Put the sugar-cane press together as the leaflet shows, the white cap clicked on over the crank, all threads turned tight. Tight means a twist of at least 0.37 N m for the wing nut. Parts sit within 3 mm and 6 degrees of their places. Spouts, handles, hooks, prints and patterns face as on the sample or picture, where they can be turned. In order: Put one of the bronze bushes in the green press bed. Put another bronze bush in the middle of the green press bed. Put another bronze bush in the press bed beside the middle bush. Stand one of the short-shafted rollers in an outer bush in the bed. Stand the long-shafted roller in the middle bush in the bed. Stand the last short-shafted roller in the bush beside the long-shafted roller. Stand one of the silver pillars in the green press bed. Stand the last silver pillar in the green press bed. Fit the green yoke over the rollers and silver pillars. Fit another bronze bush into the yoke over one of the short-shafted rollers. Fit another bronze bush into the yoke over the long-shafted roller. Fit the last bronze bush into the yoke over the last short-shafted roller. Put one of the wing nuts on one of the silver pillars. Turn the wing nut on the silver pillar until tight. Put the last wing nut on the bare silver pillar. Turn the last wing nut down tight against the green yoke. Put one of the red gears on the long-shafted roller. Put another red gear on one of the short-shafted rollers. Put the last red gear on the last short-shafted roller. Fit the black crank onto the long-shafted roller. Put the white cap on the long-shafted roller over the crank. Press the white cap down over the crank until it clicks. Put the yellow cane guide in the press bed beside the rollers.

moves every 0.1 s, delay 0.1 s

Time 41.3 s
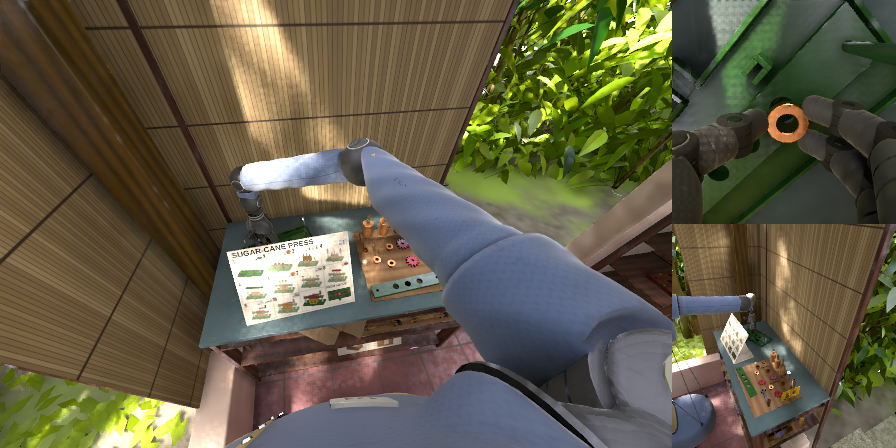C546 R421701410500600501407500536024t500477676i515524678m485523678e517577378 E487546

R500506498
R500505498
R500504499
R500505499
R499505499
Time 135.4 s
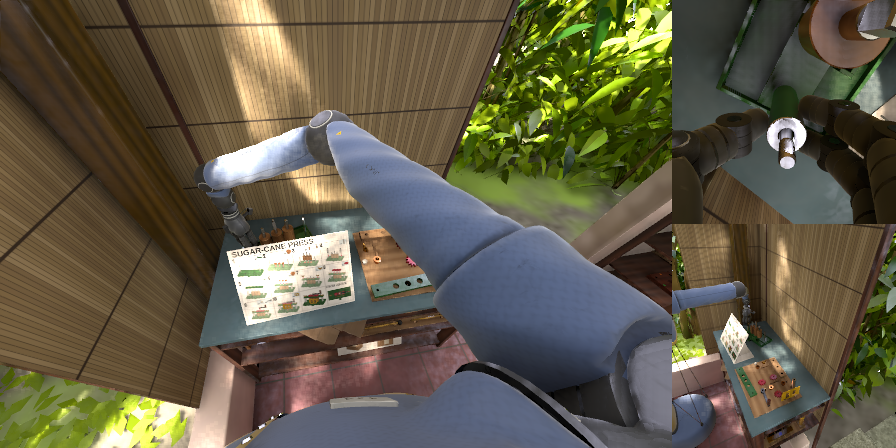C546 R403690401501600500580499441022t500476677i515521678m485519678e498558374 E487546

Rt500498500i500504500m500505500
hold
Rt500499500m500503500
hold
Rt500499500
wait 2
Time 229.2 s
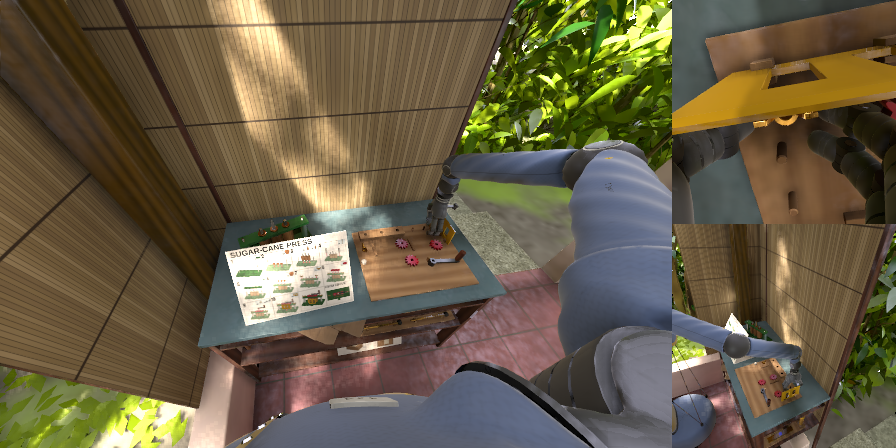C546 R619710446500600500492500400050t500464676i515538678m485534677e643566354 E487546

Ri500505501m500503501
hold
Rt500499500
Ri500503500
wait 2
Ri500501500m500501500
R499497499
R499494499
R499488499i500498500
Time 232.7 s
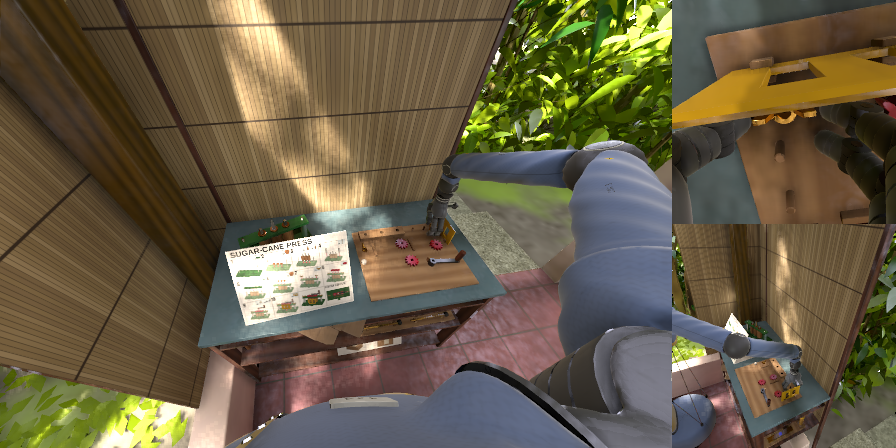C546 R619709446500600500494500400054t500461677i515538678m485537678e643566354 E487546

hold
Rt500504500i500496500m500496500
Rt500510500i500489500m500490500
Rt500503500i500498500m500498500
Rt500506498i500496499m500496499
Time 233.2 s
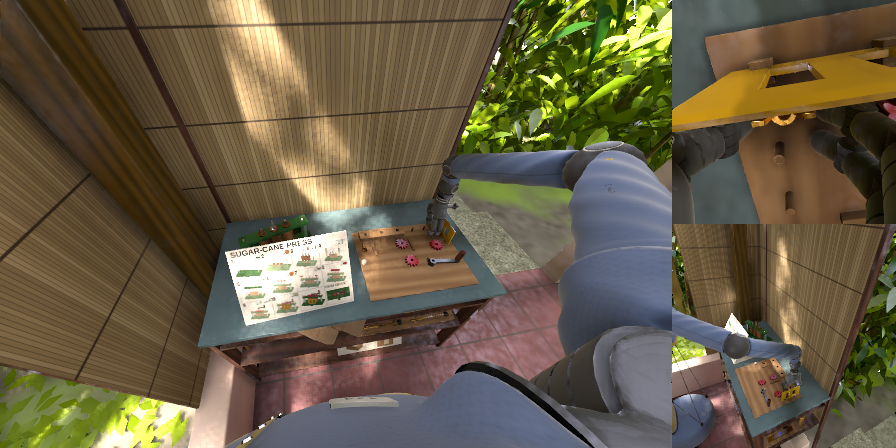C546 R619709446500600500494500400043t500467677i515532678m485532678e643566354 E487546

Rt500509498i500494499m500494499
hold
hold
Ri500492499m500497500
Rt500506499m500497500
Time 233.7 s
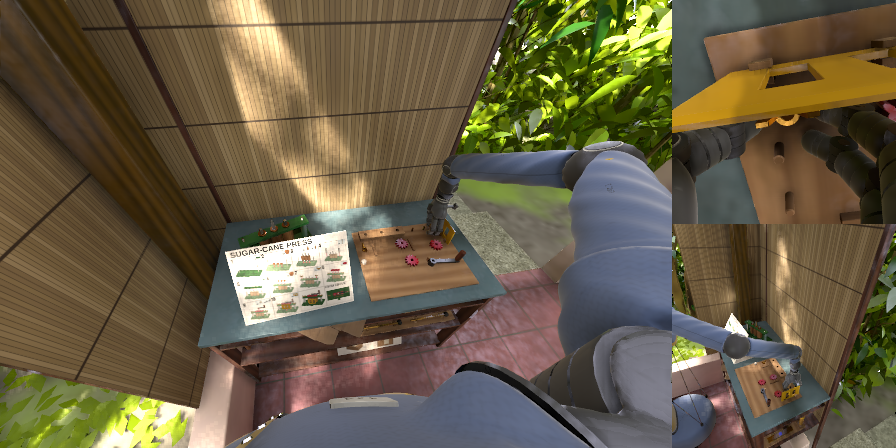C546 R619710446500600500494500400034t500471676i515531678m485524677e643566354 E487546

Rt500504499i500493499m500498500
Rt500501500i500498500m500501500
Rt500499500i500501500m500503500
Rt500498500i500503500m500504500
Rt500497500i500504500m500505500
Rt500496500i500505500m500505500
Rt500492500i500508500m500508501
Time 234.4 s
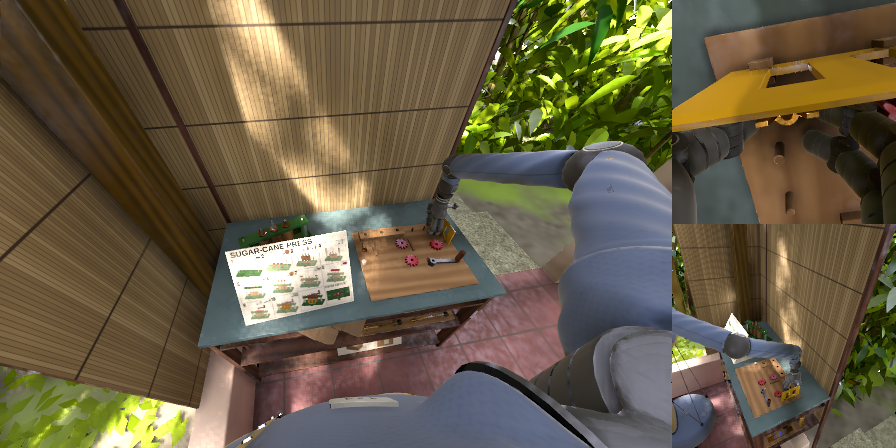C546 R619710446500600500494500400039t500469676i515533678m485528677e643566354 E487546

Rt500491500i500508500m500507501
Rt500493500i500507500m500506501
Rt500498500
Rt500501500m500503500
Ri500499500m500504500
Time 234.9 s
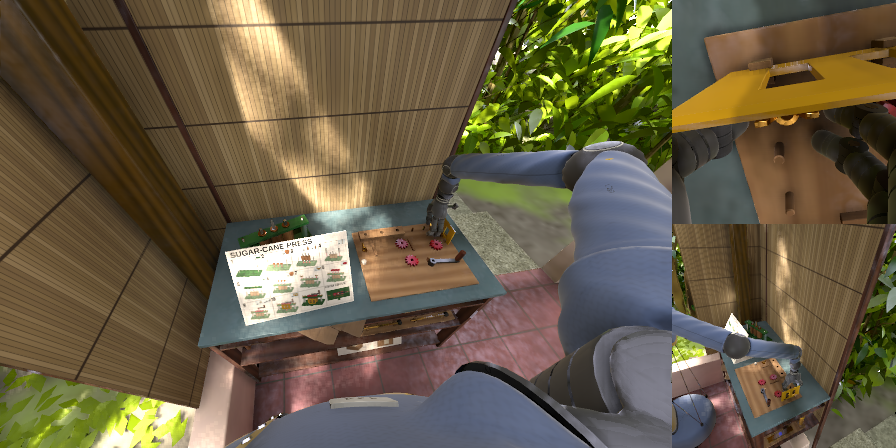C546 R619710445500600500494500400057t500460676i515542678m485536678e643566354 E487546

Ri500498500
Ri500497500
hold
R499498499m500501501
R499495499i500498501
R499491499
R499485499i500497500m500499500e498493502
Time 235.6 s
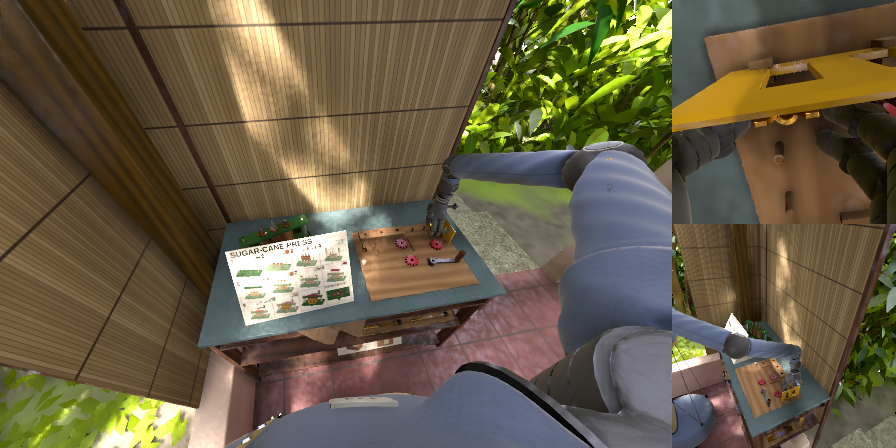C546 R619709445500600500494500400056t500461676i515540678m485539678e643566354 E487546

R499479499i500498500
R499473499
R499474499m500499500
R499487499
R499501499
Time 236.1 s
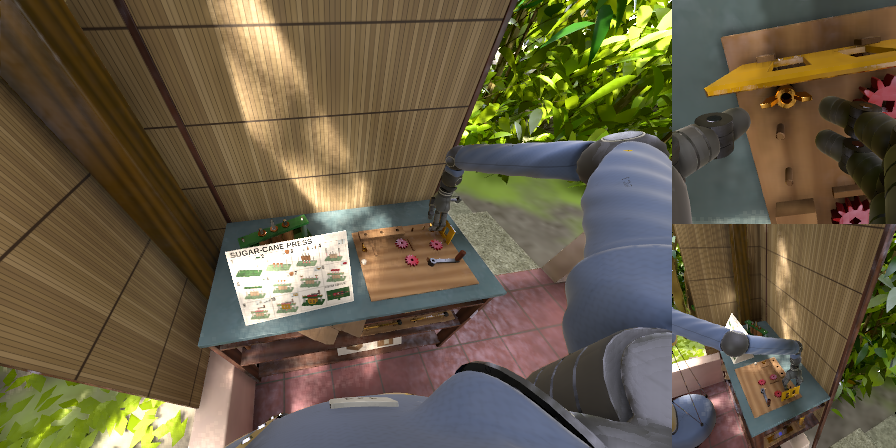C546 R619699446500600500494500400055t500461676i515538678m485539678e646560352 E487546

R499506500
R499504500
R499501499
R499500498
hold
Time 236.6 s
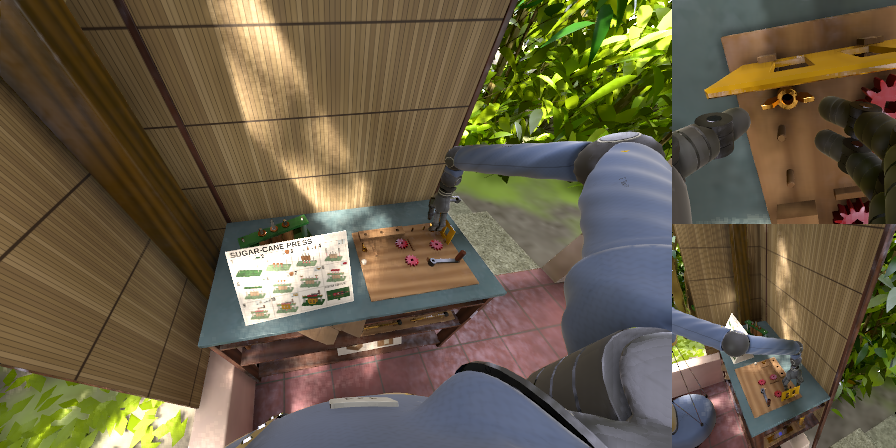C546 R619701446500600500494500400055t500461676i515537678m485538678e645561352 E487546

hold
hold
R499501498
R500504497
R500509497
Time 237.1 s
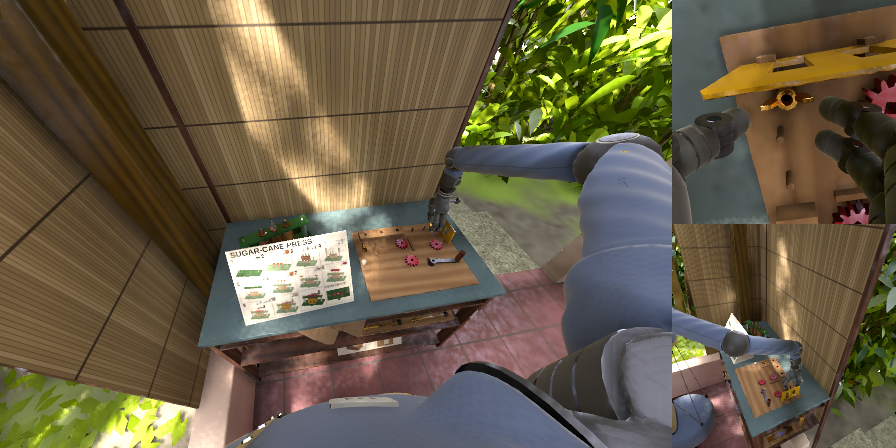C546 R619702446500600500494500400055t500461676i515537678m485538678e645562353 E487546

R499512497500499500500
R499512498
R499510499
R499507498
R500504498
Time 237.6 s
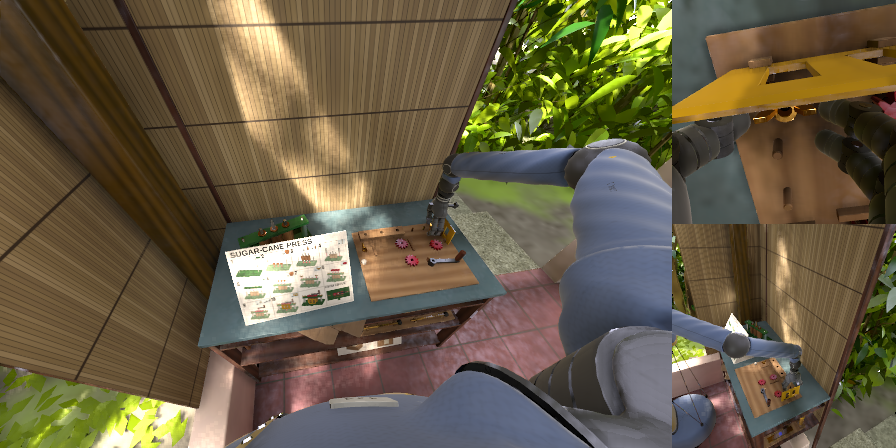C546 R619709445500600499495499400055t500461676i515537678m485538678e643565353 E487546

hold
hold
R499499499t500504501i500495500m500495500
Rt500511501i500494500m500489500
Rt500510500
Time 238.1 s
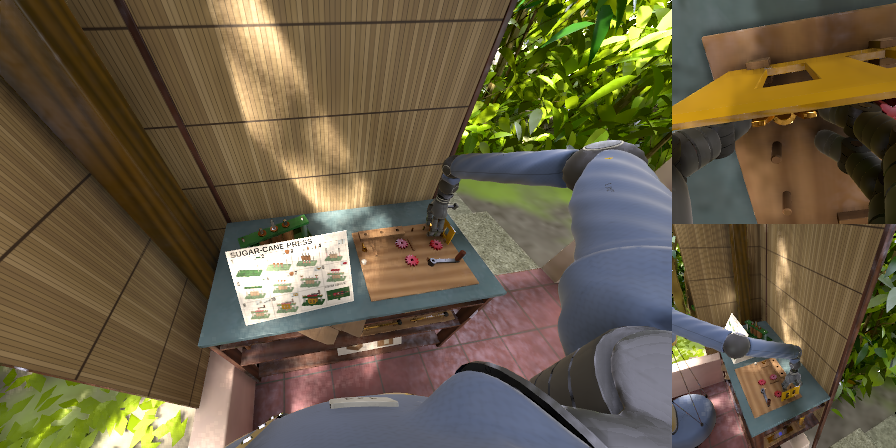C546 R619709445500600499495499400051t500463677i515536678m485536678e643566354 E487546

Rt500506500i500494500m500494500
Rt500502499i500498499
Rt500505499i500496499m500498499
Rt500508498i500495499m500496499
Rt500509498i500494499m500495499
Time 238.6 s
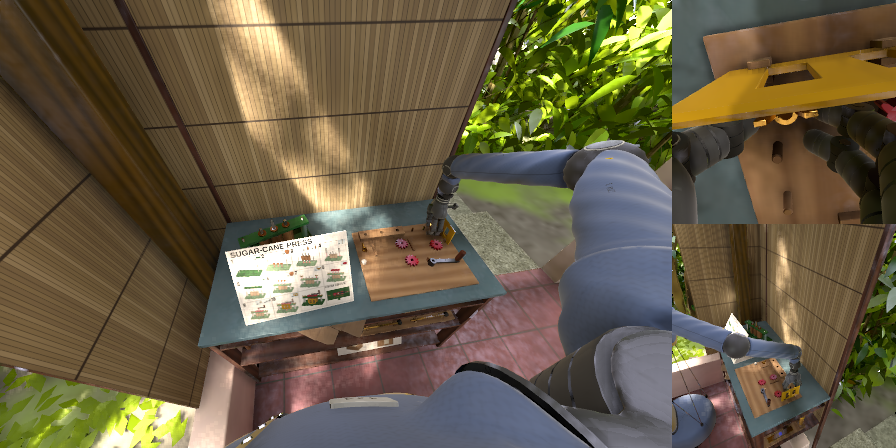C546 R619709445500600500495500400036t500470677i515531678m485527678e643566354 E487546

Rm500496499
Rt500508498i500492498m500496499
hold
Rm500499500
Rt500506499i500493499
Rt500504499i500495499
Rt500501500i500498500
Rt500499500i500501500m500501500
Rt500498500i500502500m500502500
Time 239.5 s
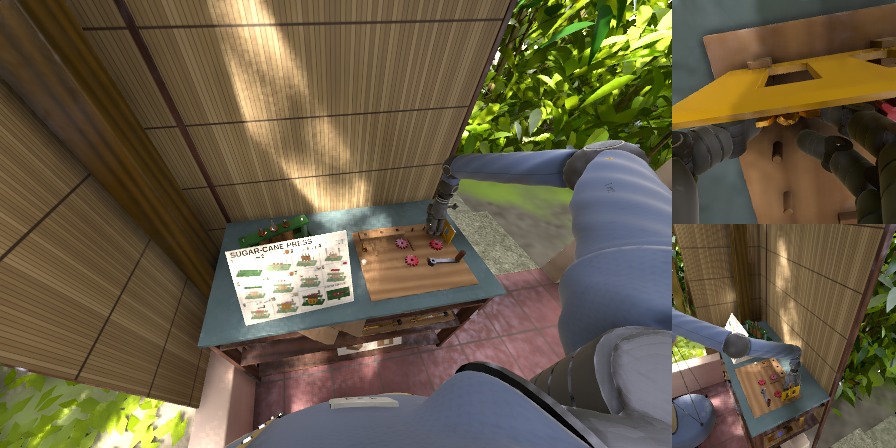C546 R619709445500600500495500400033t500471677i515532678m485522677e643566354 E487546

Rt500496500i500503500m500504500
Rt500495500i500504500m500505500
Rt500490500i500509500m500512501
Rt500490500i500510500m500511501
Rt500491500i500509500m500509501
